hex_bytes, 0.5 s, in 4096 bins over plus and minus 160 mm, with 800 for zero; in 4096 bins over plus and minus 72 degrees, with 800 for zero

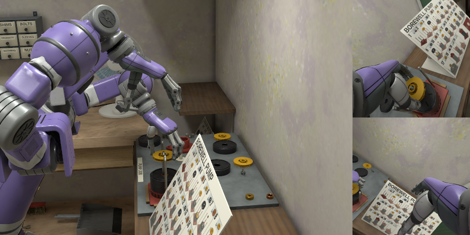R -68 313 989, 0 100 0, 99 0 10, 96, tips 15 -12 123, 21 106 124, 4 106 125, -13 107 122. L -53 552 1251, 1 100 0, -91 1 42, 63, tips 15 -9 125, 24 -86 125, 6 -86 125, -11 -43 56. Base. Camera 707, -1 33 94, 100 3 0

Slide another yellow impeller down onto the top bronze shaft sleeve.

8008008008008008000008008008008008008008008008008008008007FA8068078008008004757F293581981974E8007FB76980D800800800800800800
